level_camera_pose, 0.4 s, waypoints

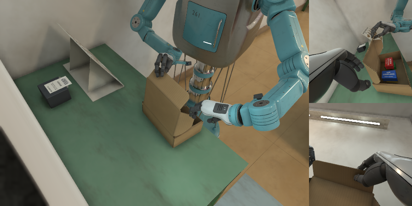R 38 593 692, -23 25 -94, -35 -92 -16, 0, tips 18 43 123, 23 56 126, 4 53 125. L 179 605 485, -16 93 32, 91 27 -33, 39, tips 16 -20 124, 21 -74 126, 4 -74 126. Base. Camera 849, 1 74 67, 100 -2 0
R509648423477525406465408484000t500500500i500500500m500500500 L545651371484593532591527467039t500500500i500500500m500500500 B500500500

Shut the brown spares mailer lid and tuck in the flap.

R509655423474515405496401486000t498522489i496477489m501489494 L545651371484593532591527468039
